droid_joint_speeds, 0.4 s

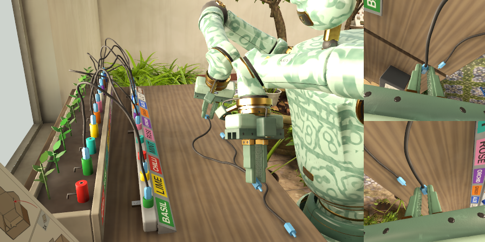R joints 143 17 -111 114 149 -114 48, 462 -119 90, 6 -41 -91, 97 -20 15, 13. L joints 146 45 -115 125 145 -126 43, 468 272 104, 6 43 -90, -95 -24 -18, 13. Torso joints 135. Base. Camera 709 773 437, -17 -91 -37, -98 18 1

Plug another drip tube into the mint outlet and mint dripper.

[0.01, 0.29, 0.18, 0.08, -0.33, 0.30, 0.22, 1.00, 0.09, -0.19, 0.27, -0.28, -0.04, 0.36, 0.25, 1.00, 0.001, 0.000, 0.000, 0.000]
